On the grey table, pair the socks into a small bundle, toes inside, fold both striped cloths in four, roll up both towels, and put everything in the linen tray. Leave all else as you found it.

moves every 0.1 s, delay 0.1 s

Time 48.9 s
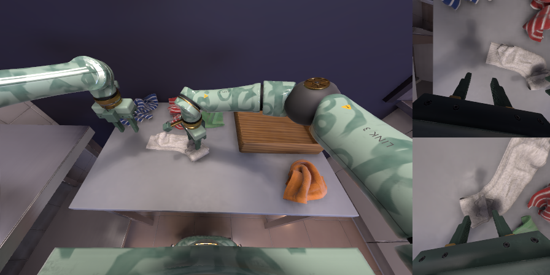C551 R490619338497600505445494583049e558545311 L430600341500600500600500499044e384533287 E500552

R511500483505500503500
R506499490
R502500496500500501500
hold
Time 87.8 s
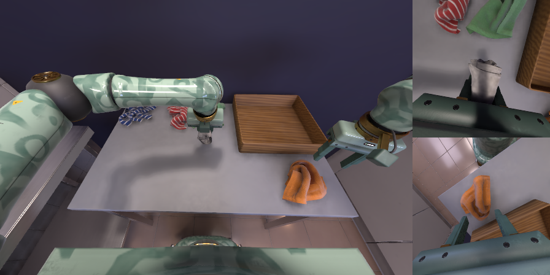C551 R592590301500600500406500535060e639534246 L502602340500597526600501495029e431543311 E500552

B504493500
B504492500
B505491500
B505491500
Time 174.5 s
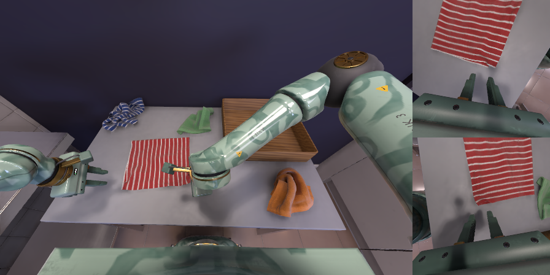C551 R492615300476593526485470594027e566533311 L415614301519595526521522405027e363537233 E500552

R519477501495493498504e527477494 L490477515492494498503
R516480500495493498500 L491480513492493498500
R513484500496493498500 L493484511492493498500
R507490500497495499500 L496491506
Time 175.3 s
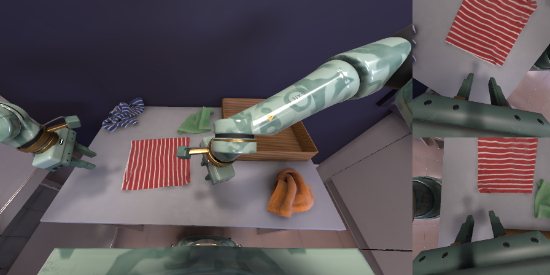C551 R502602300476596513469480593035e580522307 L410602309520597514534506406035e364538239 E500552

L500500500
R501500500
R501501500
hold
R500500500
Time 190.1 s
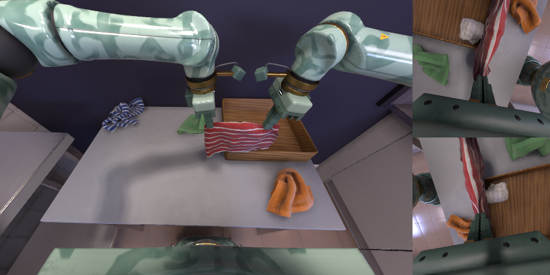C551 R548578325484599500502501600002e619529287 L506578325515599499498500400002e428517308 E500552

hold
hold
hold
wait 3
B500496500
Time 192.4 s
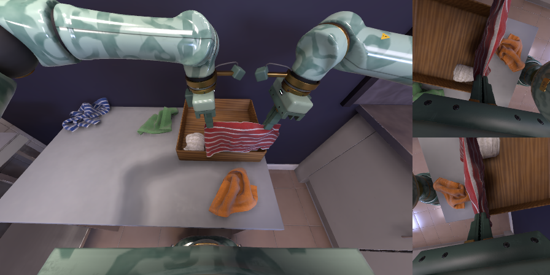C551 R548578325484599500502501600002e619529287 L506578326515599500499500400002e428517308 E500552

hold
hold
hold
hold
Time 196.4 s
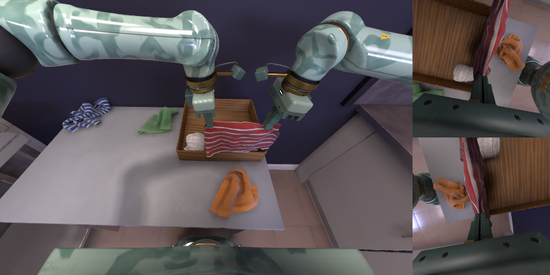C551 R548578325484599500502500600002e619529287 L506578326515599500499500400002e428517308 E500552

R498503525504500500500 L498503524504500500500
R498503526504500499500 L498504525504500500500
R498503522504500499500 L498504520503500499500
R499504515504500500500 L498505515504500499500
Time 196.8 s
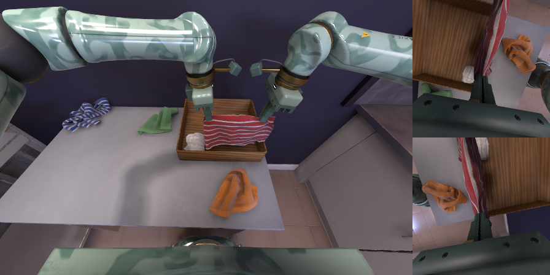C551 R548579335485599504502496600002e615529290 L505579336515599504499504400002e429520309 E500552

R499507506503499500500 L499508507
R500511500502499500500 L500511500502500500500
R500516496502500500500 L500516496502500500500
R500520494 L500520494
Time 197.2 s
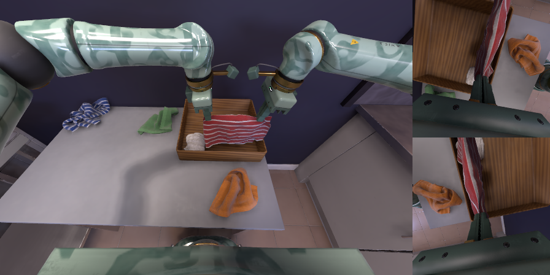C551 R547583338485598508501492600002e614531291 L505583338516598508498508400002e429523309 E500552

R500523494501500500500 L500523493501500500500
R500524494501500500500 L500523494501500500500
R500523495 L500523495501500500500
R500521497501500500500 L500521497501500500500
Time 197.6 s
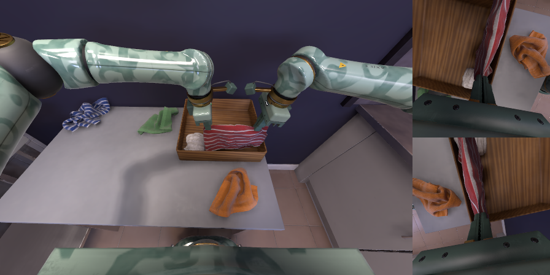C551 R547593335485598510501491600002e616536290 L505593336516598509499509400002e428528310 E500552

R500519503 L500519502500500500500
R500516508499500500500 L500517508499500500500
R500515514498500500500 L499516514498500500500
R500515517498500500500 L499515517498500500500
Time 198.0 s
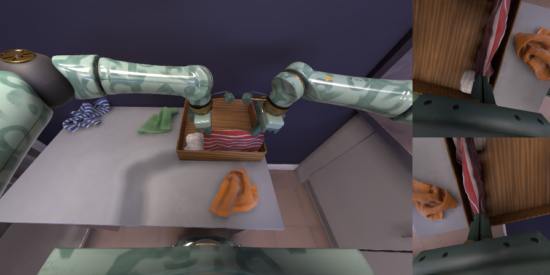C551 R548601338485598509502492600002e615540291 L505601338516598508498509400002e429533311 E500552

R500516518 L500515518498500500500
R500516517499500500500 L501516517
R500517518499500500500 L500517517499499500500
R500517518499499500500 L500517518
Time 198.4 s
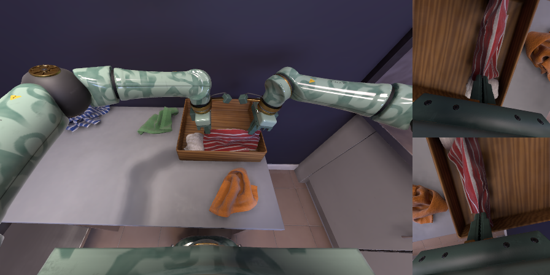C551 R548608345485599506502494600002e611543294 L505608346516599505498505400002e432540312 E500552

R500517518499500500500 L499518519499500500500
R500517519499500500500 L500517518499500500500
R500517519499500500500 L500517518499500500500
R500516518499500500500 L501516518499500500500
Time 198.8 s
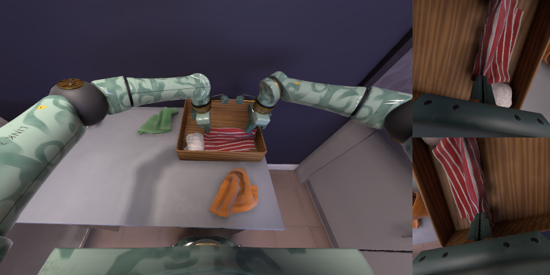C551 R548616353484599503501497600002e605547298 L505616354515599503499503400002e438546312 E500552

R500514517499500500500 L501515517499500500500
R500513515499500500500 L500513515
R500512513499500500500 L499512512499500500500
R500510510 L500510510
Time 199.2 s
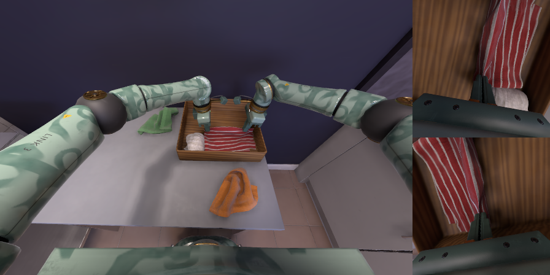C551 R548623360484599501501499600002e598551302 L506622361515599501498501400002e446552311 E500552

R500505506 L500506506
R500501502500500500500 L500501502
hold
R500499499
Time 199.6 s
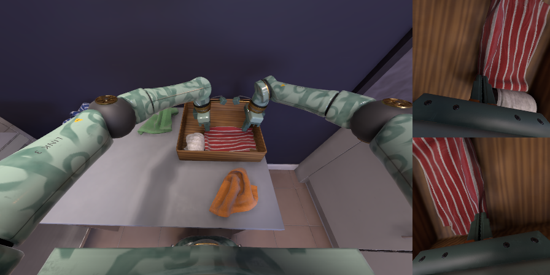C551 R548625363484599500502500600002e594552303 L506625363516599500498500400002e451555310 E500552

hold
hold
hold
R499499500
hold
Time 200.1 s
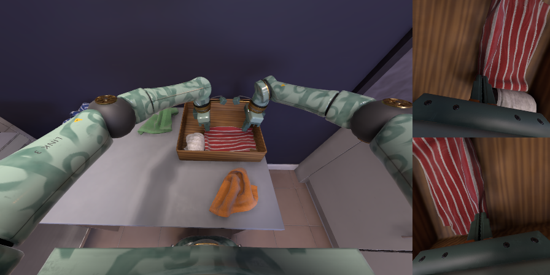C551 R548625363484599500502500600002e594552303 L506625363516599500498500400002e451554310 E500552

hold
hold
R500502502501500500500 L500502502501500499500
R500505505503500500500 L500506505502500498500
R500508507503500500500 L500509507503500498500
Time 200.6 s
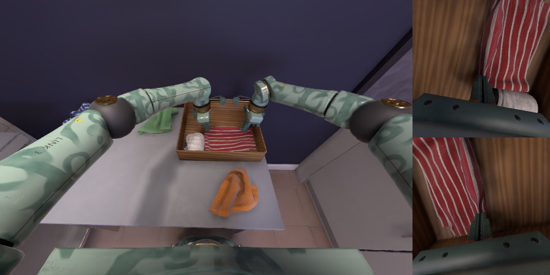C551 R548625364484599501502499600002e594553303 L505625364516599501498501400002e451555310 E500552

R500509508503500500500 L500509508504500498500
R500509507504500500500 L500508508504500497500
R500507506 L500506507503500497500
R500503503502500500500 L500503504
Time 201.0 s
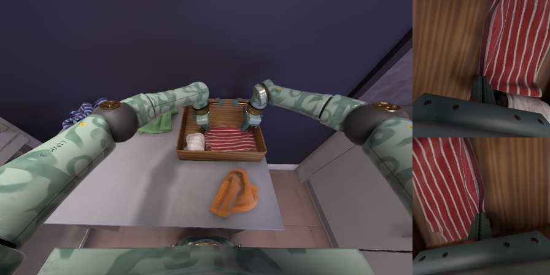C551 R548629367484599506502494600002e592555303 L506629367520598505498506400002e451557309 E500552

R500501501
hold
hold
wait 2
R500499501501500500510 L500500500501500500510
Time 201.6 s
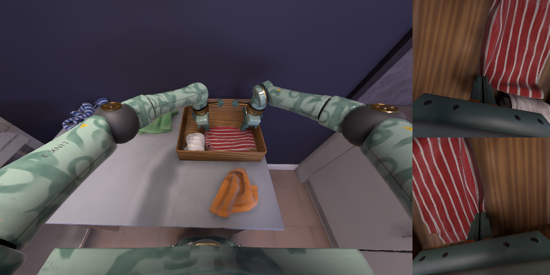C551 R548630368484598507502493600002e592556303 L506630368521598506498507400002e452558309 E500552

R500499502 L500499502502500500500
R500499502502500500500 L500499502
R500499502502500500506 L500499503502500500506
R500499503 L500499503
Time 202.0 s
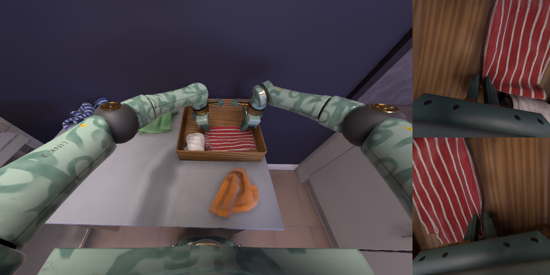C551 R548630368484598509502491600018e592556303 L506630369521597508498508400018e451558309 E500552

R500498504502500500500 L500498503502500500500
R499494505503500500500 L500494505503500500500
R500489506503500500500 L500489506503500500500
R500484505503500500500 L500484506503500500500
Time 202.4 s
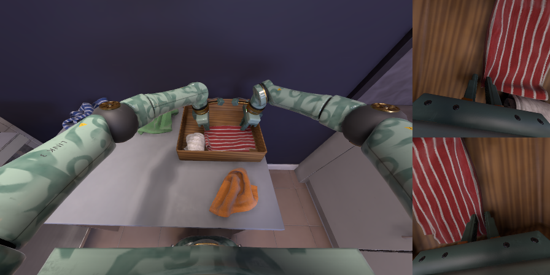C551 R548628371484598512502488599018e592556303 L506628371521597511498512401018e451558309 E500552

R500480503503500500500 L500480504503499500500e491485504
R500476499 L499477499e487482505
R501474493 L498474493501500501500
R502471487 L496471486
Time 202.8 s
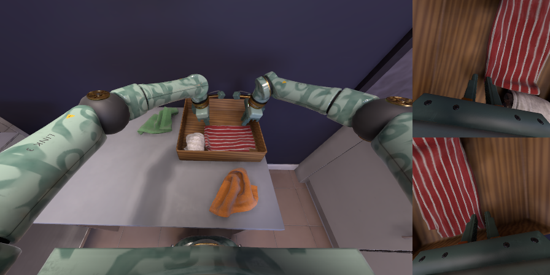C551 R548619371484598515502485599018e594551303 L505620372521597515499515401018e448552310 E500552

R503469481 L495469481499500502500
R503468476 L494467477
R503467474 L494466475499500501500
R503468474499500500500 L493467475499500501500
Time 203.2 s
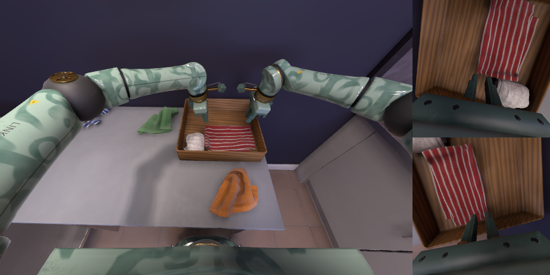C551 R549607363484597516502484599018e602544300 L503606364518597515499515401018e438543312 E500552

R503469476 L494469476499500502500
R502474479498500500500 L495474479
R502479483 L496479483499500501500e491480497
R501488490 L498487490e495488498
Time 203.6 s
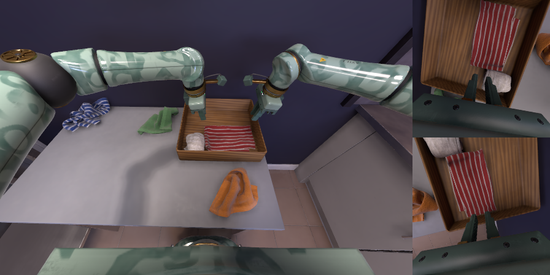C551 R550595354484598515502485599018e610537295 L501595354516598515499515401018e430534311 E500552

L499495496e500495500
R500500499
hold
B500501500
